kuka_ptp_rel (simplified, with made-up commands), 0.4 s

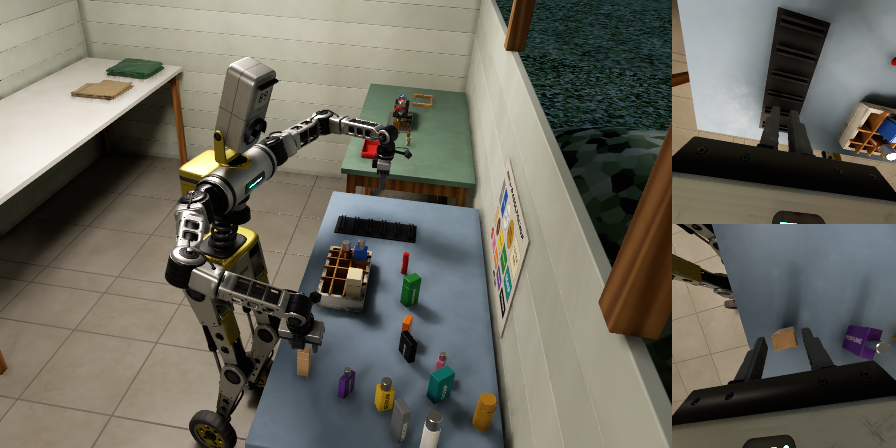R joints 101 62 -116 81 -62 74 -90, 462 -342 107, -7 33 -94, 98 21 0, 49. L joints 110 82 -103 97 -86 96 29, 389 460 196, 0 0 -100, 25 -97 0, 13. Torso joints 464. Base. Camera 924 -1293 1189, -32 78 -54, 91 41 5

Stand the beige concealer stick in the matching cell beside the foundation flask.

R: PTP_REL {A1 -2.44, A2 -0.53, A3 -0.10, A4 -0.79, A5 -0.15, A6 -2.17, A7 -0.99}
